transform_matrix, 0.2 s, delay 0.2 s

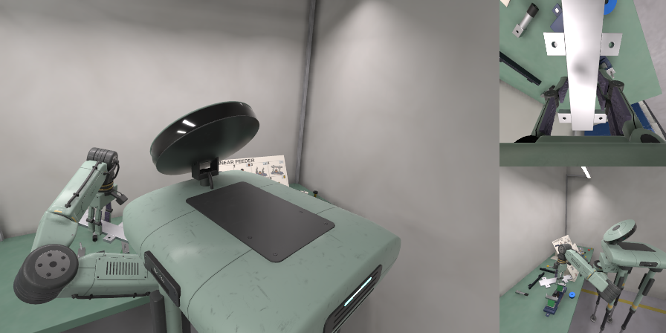R 580 153 1073, 21 10 -97, -58 81 -5, 48. Base. Camera -350 326 1580, 69 -64 -33, -67 -74 3
matrix: -0.783 -0.585 0.213 0.580 -0.579 0.810 0.097 0.153 -0.229 -0.048 -0.972 1.073; gripper: 0.048
base: 0.000 0.000 0.000

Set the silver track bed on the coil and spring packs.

matrix: -0.363 -0.931 0.027 0.532 -0.931 0.364 0.013 0.162 -0.021 -0.020 -1.000 1.048; gripper: 0.038
